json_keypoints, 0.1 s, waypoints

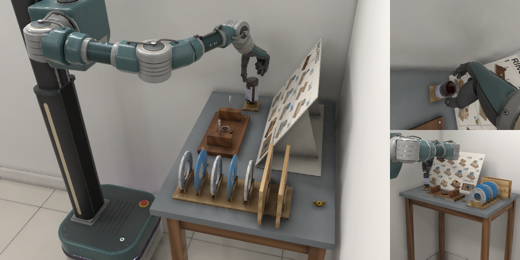R 606 225 916, 0 -1 -100, 55 84 -1, 63, tips 15 8 124, 24 86 125, 6 86 125, -10 40 66, -22 39 60. Base. Camera 842 -1023 1540, -29 77 -56, 95 32 -5
{"arm": {"points": [606.0, 225.8, 1035.9, 583.0, 189.8, 916.3, 628.5, 259.7, 915.6], "thumb": [15.3, 7.7, 124.3], "index": [23.6, 86.4, 125.5], "middle": [6.2, 85.9, 125.3], "ring": [-10.1, 39.9, 66.2], "little": [-21.6, 38.9, 59.7]}, "base": [0.0, 0.0, 0.000]}

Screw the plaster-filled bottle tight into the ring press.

{"arm": {"points": [606.3, 225.3, 1008.6, 586.2, 192.0, 888.9, 626.9, 255.6, 888.2], "thumb": [15.3, 12.6, 124.3], "index": [23.6, 81.5, 125.5], "middle": [6.2, 81.1, 125.3], "ring": [-10.1, 40.8, 65.7], "little": [-21.0, 38.9, 60.4]}, "base": [0.2, -0.8, -0.001]}
